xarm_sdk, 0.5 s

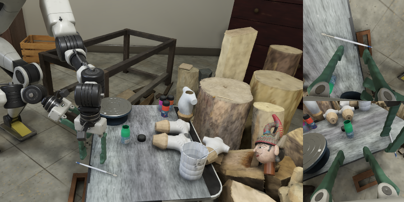R 653 118 54, 74 43 -52, 50 -86 0, 60. L 766 33 31, 3 -1 -100, -92 -40 -3, 61. Camera 1297 -396 646, -50 72 -49, 79 60 8
right.set_servo_cartesian([653.2, 117.7, 54.2, -179.8, -58.8, 30.1])
right.set_gripper_position(411)
left.set_servo_cartesian([765.6, 32.7, 30.5, -178.5, -1.0, -66.4])
left.set_gripper_position(415)

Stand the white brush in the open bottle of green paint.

right.set_servo_cartesian([653.1, 117.5, 54.3, -179.8, -58.8, 30.1])
left.set_servo_cartesian([756.1, 16.6, 32.6, -171.2, 11.7, -106.6])
left.set_gripper_position(105)
